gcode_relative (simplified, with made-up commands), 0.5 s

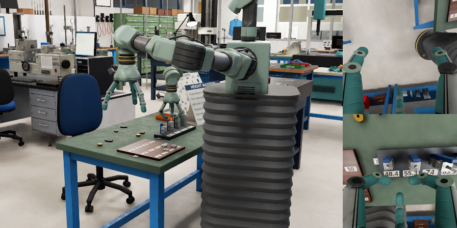R 429 -309 93, 0 -1 -100, -79 -61 1, 40, tips 0 -28 132, 24 14 132, -24 14 132. L 424 419 304, 0 0 -100, 0 -100 0, 142, tips 0 82 147, 71 -41 147, -71 -41 147. Base. Camera -39 1744 582, 22 -95 -22, -97 -22 1

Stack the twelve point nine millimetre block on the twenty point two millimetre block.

T1 G91 G1 X-31.9 Y106.8 Z-22.8 A0.1 B-0.2 C0.7 S39.3
T2 G91 G1 X0.2 Y0.3 Z-0.2
